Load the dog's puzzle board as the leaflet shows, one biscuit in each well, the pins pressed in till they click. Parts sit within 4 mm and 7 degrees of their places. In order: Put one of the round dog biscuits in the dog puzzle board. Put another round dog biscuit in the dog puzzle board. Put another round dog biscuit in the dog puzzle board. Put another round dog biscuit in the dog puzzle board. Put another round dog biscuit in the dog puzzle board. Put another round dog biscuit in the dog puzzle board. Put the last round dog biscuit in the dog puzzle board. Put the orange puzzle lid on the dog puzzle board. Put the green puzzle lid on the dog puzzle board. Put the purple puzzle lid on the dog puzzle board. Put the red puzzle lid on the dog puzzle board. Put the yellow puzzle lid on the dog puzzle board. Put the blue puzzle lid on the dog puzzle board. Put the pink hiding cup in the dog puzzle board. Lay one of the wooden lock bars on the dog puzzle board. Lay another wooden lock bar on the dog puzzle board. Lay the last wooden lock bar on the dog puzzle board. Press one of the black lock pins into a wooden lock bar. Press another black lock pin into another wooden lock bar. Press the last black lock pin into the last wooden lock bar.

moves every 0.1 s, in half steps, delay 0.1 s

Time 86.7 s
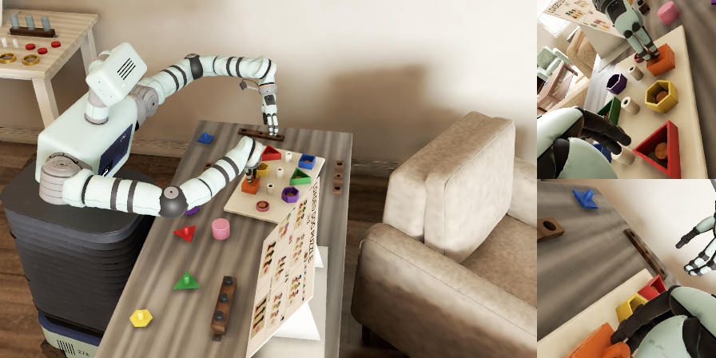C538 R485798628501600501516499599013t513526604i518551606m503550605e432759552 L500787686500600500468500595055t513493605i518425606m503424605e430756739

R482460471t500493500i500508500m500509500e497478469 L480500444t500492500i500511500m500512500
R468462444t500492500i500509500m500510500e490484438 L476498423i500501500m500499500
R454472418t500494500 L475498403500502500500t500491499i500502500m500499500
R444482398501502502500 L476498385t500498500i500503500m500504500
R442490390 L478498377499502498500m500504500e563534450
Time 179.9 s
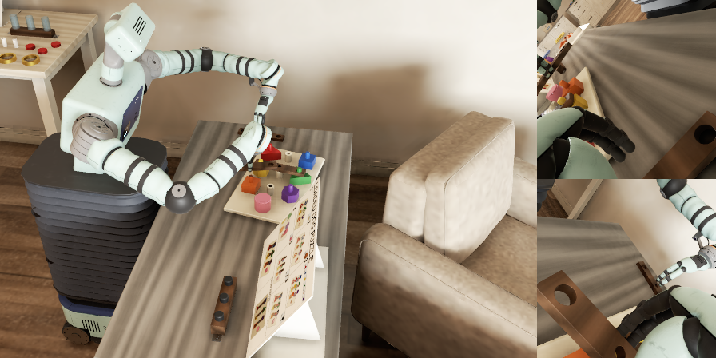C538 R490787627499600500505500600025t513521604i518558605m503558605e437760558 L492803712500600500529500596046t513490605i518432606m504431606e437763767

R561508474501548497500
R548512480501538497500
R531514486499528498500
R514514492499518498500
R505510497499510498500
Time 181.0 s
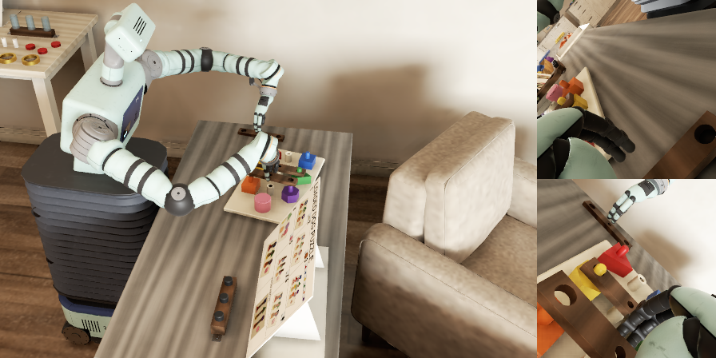C538 R501793623501600501533499594025t513521604i518558605m503558605e436764559 L492805711500600500529500596043t513489605i518433606m504432606e437764766

R498518497502500496500 L497530499t500488499i499507499m500504499
R499518498501500497500 L497524499t500498500i500502500m500502500
R497518499 L497518499500500500500i500499500
R496516498 L497512499
R496512498 L497504499
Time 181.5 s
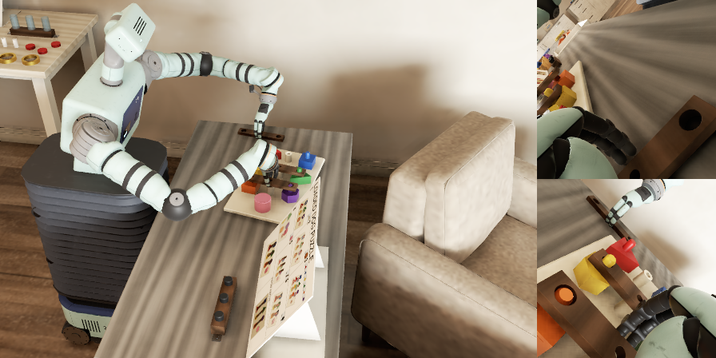C538 R501798622503600502533498594025t513521604i518558605m503558605e435768558 L492811712500600500528500596038t513485605i518435605m504435606e437768765

R497508499
Lt500501500
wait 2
Rt501511498i499493499m500496499 Lt500495500i500505500m500505500
Rt500499500i500499500m500499500
Ri500501500m500501500 Li500505500m500506500
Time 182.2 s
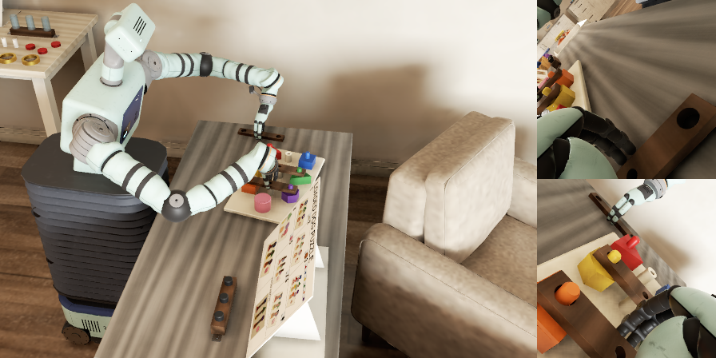C538 R501799622503600502533498594025t513520604i518558605m503559605e435768559 L492811712500600500528500596035t513484605i518437605m504437606e436768765

Rt500499500i500502500m500502500 Lt500496500i500505500m500506500
Rt500499500i500502500m500503500 Lt500496500i500505500m500505500
Rt500498500i500503500m500503500 Lt500501500i500505500m500501500
Rt500493500i500507500m500506500 Lt500495499i500503499m500502499
Ri500506500 Lt501486497i499507498m500504498
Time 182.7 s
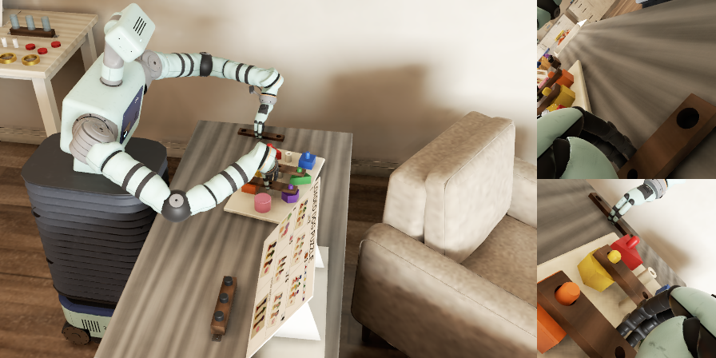C538 R501799622503600502533498594034t513516605i518563606m503563606e435768559 L492811712500600500528500596028t513482605i518443606m504442606e436768765

Rt500495500 Lt502478493i499511496m500507497
Rt500498500 Lt502477493i499512496
Li500514496m500508498
hold
R496488498 L499490498
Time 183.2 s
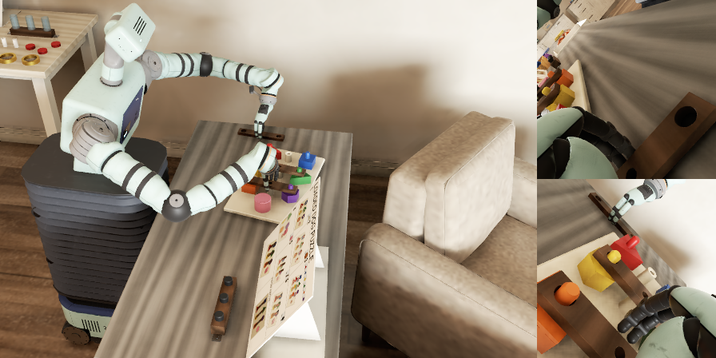C538 R501799622503600502533498594042t513512605i518567606m503566606e435768559 L492811712500600500528500596024t513480604i518443605m503442605e436768765

R498474497 L499476498
R494462483 L500456496
R487456459 L501438490500502500500
R477462432 L507426477
R470474406501502502500 L520420460500502500500
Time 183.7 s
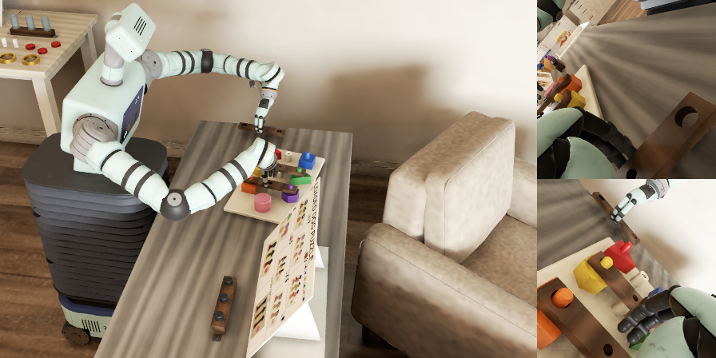C538 R498791614503600502533497594042t513512605i518567606m503566606e432764551 L494799709500600500529500596024t513480604i518443605m503443606e440761765

R468486391 L531428439500502500500
R468494386 L537446423500502500500
R466496387499502503500 L544466414500502500500
R464498388 L546484411500502500500
R464498388 L547494408499502498500
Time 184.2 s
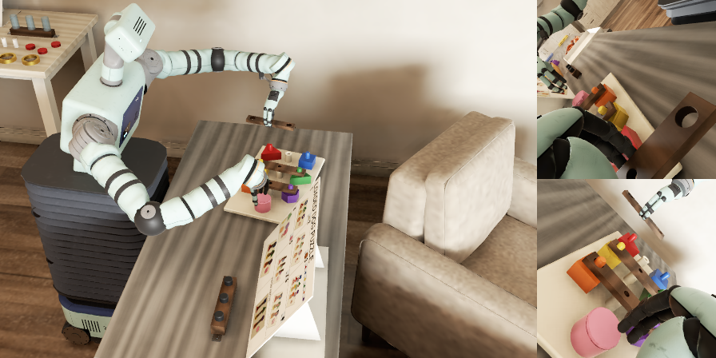C538 R490789584502600502535497594042t513512605i518567606m503566606e416761535 L505787689499600500531500595024t513480604i518443605m503443606e455757748

R467498389498502501500 L545500409501502497500
R466498387 L541506418501502497500
R466498387 L534512432
R467498389499502503500 L522514456
R466498392 L510514478
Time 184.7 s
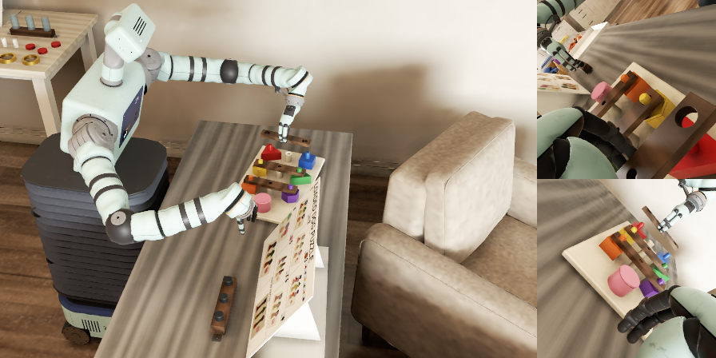C538 R482789555502600502536498593042t513512605i518567606m503566606e402757525 L515789669499600500533500594024t513480604i518443605m503443606e465756726

R466500392497502502500 L502510492499500498500
R465504390 L500504500
R468510402
R474516424
R483520449498502501500
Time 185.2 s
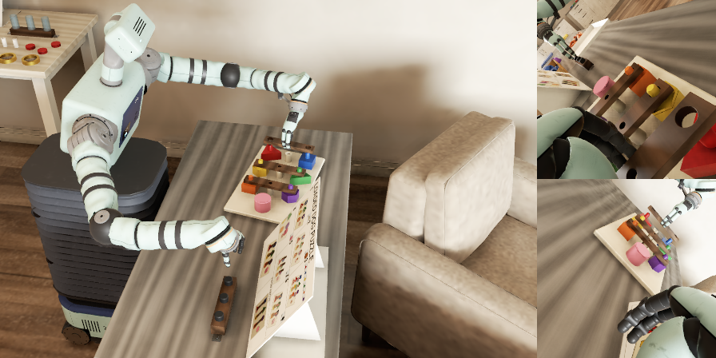C538 R473792525501600501537498593042t513512605i518567606m503566606e397754523 L516791667499600500533500594024t513480604i518443605m503443606e465757724

R490520473
R495514491
R497504499
hold
hold
